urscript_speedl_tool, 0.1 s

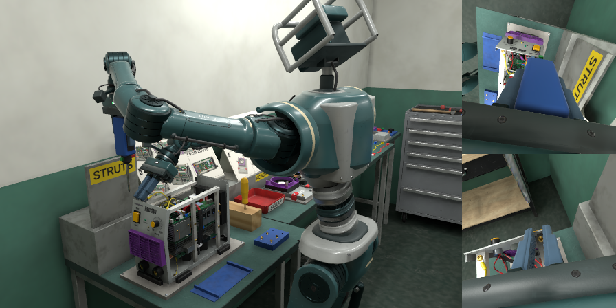R -274 420 1100, -51 65 -57, -74 0 67, 13. L -298 244 1070, 0 100 0, -81 0 59, 43. Base. Camera 1480, 0 26 97, 100 2 0

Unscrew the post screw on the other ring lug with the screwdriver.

speedl(in_tool([-0.007, -0.001, 0.000, 0.00, 0.00, 0.00]), a=5) # right
rq_move(225) # right
speedl(in_tool([0.000, 0.000, 0.000, 0.00, 0.00, 0.00]), a=5) # left
rq_move(180) # left
set_base([0.000, 0.000, 0.00])
